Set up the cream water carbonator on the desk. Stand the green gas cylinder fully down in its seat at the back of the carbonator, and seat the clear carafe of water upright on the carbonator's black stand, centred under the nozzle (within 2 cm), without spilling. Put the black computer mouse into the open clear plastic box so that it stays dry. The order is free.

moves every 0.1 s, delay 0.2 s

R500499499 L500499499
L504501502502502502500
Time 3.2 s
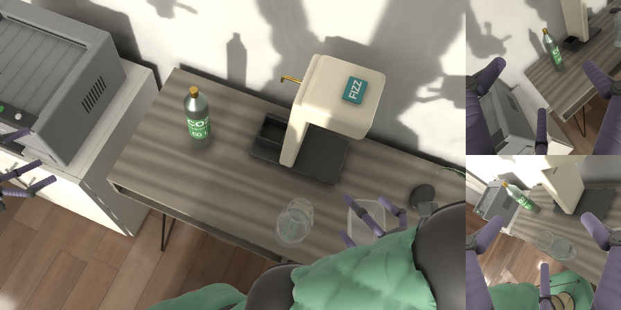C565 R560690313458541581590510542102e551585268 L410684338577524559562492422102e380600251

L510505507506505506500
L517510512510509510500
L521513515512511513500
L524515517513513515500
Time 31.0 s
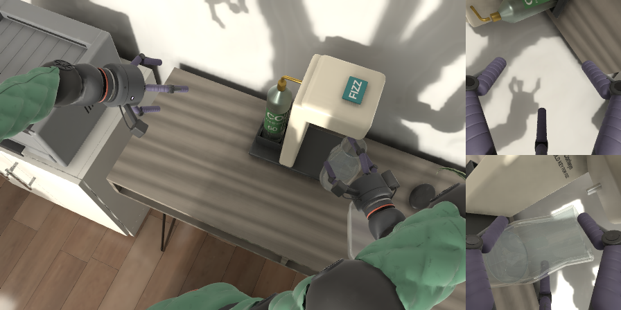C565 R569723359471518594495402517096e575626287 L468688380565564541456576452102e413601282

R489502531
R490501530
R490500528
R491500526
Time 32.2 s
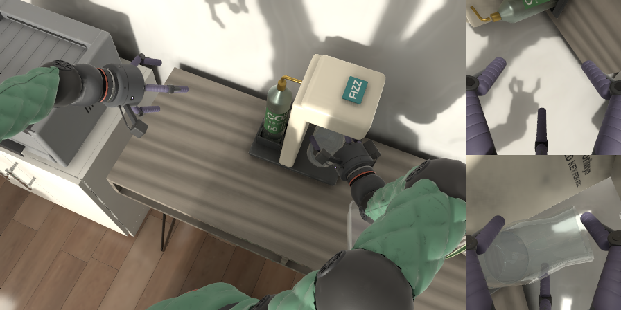C565 R563727379471517594495402517102e572632298 L468688380565564541456576452102e413601282

hold
R502495489
R506491477
R511489462
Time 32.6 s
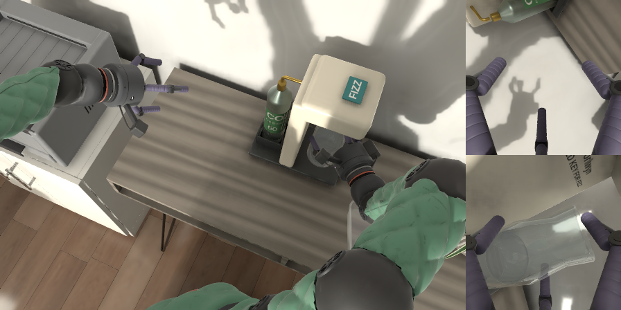C565 R563727379471517594495402517102e572632298 L468688380565564541456576452102e413601282

R515488452
R517491447497502500500
R519494447494504501500
R520498456488506502500
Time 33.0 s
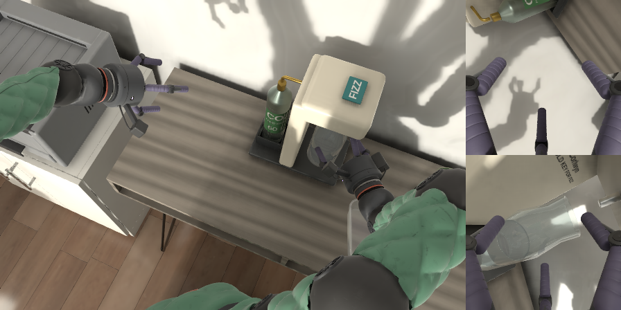C565 R566724368471518594495402517102e574629293 L468688380565564541456576452102e413601282

R520503467483509503500
R519506477479510503500
R518508483477512503500
R517509485477512503500
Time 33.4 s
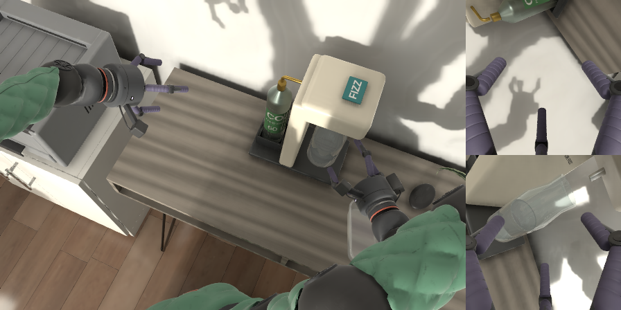C565 R572724355477529593498404529102e574622285 L468688380565564541456576452102e413602282

R517509486477512503500
R517509486477512503500
R518508487477512503500
R517508487476512503500
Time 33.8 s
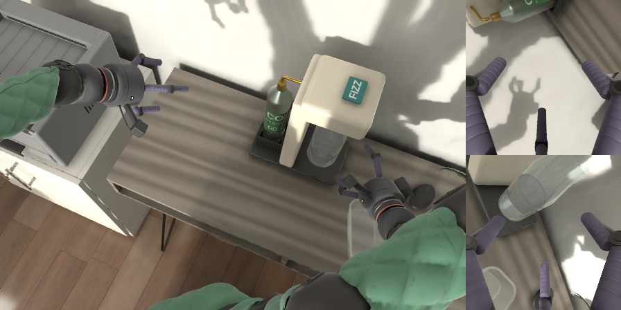C565 R578727351487550585506414551102e570613282 L468688380565564541456576452102e413602283

R517508487476512503500
R517508486477512502500
R518508486477513502500
R518508486478513502500
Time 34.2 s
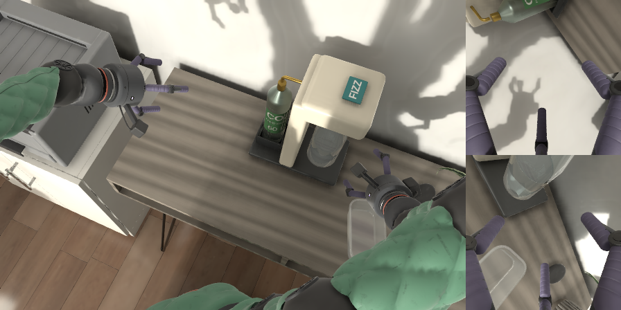C565 R583731347495570571517430570102e566606282 L468688380565564541456576452102e413602283

R519508486478514502500
R519508487478515502500
R520508487479516501500
R520508489481516500500
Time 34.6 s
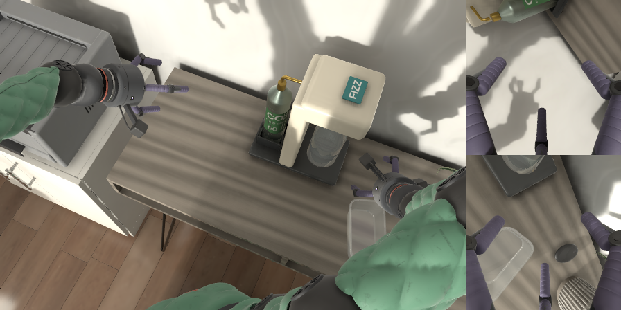C565 R589734343502585553529449581102e566602283 L468688380565564541456576452102e413601282

R520508490483516499500
R521508491485517498500
R523509492486519497500
R525510493488521495500
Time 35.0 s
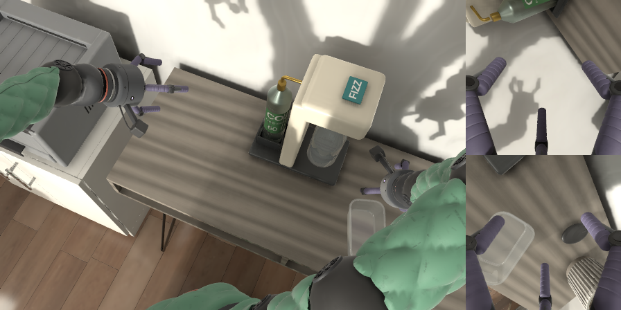C565 R596737340509594534544466583102e570599289 L468688380565564541456576452102e413601282

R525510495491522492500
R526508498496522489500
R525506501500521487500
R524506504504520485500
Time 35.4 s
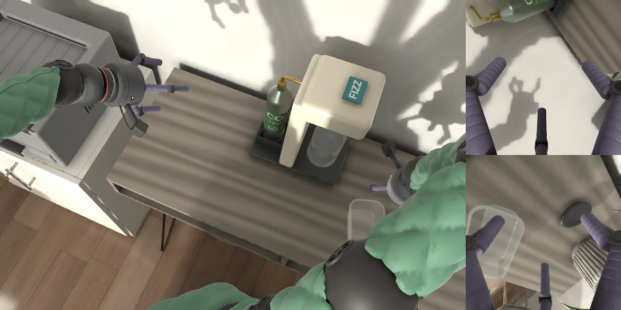C565 R603741338520596518560473576102e574601295 L468688380565564541456576452102e413601282

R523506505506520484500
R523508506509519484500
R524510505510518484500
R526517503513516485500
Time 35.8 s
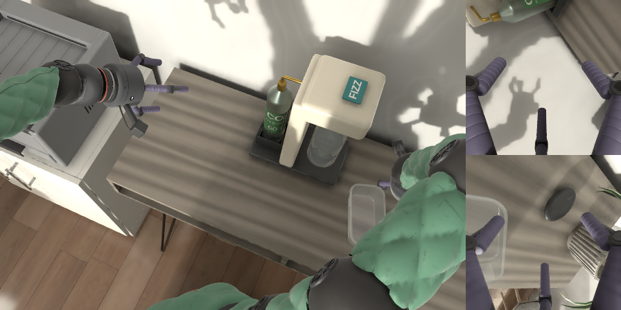C565 R611743339538591515570461560102e570609294 L468688380565564541456576452102e413601282

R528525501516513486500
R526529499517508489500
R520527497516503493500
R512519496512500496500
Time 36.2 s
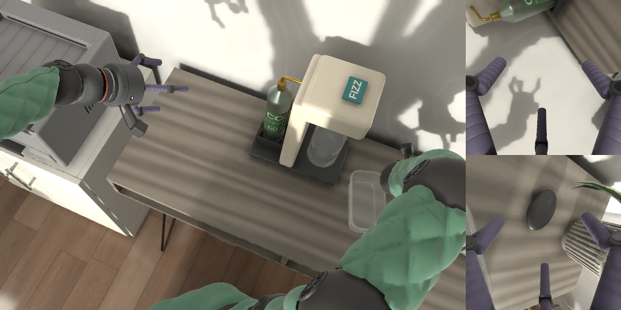C565 R620749341554582519571443541102e566620293 L468688380565564541456576452102e413601282

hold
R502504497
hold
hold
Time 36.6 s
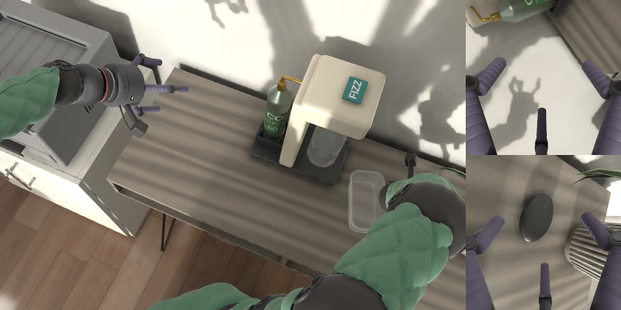C565 R624755340558576528569436533102e565631290 L468688380565564541456576452102e413601282

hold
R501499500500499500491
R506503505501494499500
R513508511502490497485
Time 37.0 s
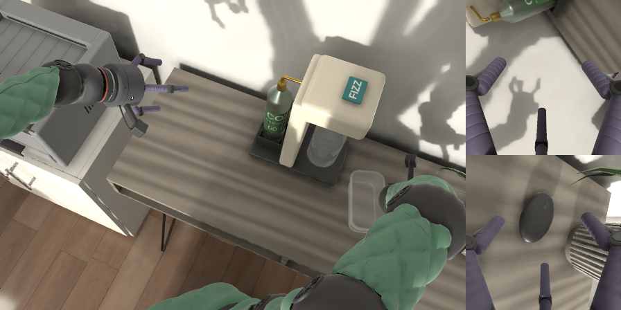C565 R624756340558576528569435533102e564632289 L468688380565564541456576452102e413601282

R517513515502487497500e509524502
R519515516502488497500e514524506
R517513515501491498500e514520508
R514511511e513517509
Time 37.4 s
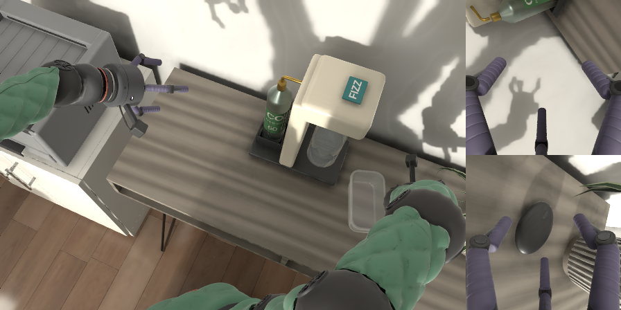C565 R628759344557574535564433539087e565636289 L468688380565564541456576452102e413601282

R509505507e509509507
R504502503501499499500
R502499501
R500499499500500500461
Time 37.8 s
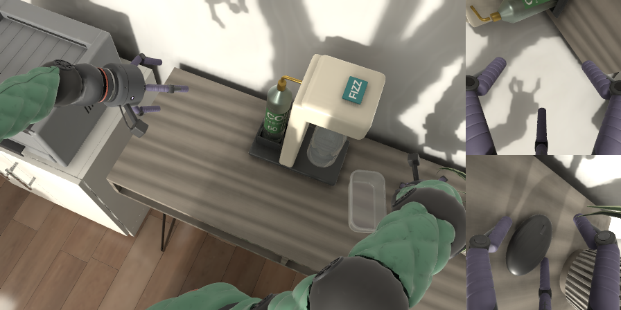C565 R632763348556574538560432542087e569641292 L468688380565564541456576452102e413601282

R500498499500500500500
hold
hold
hold
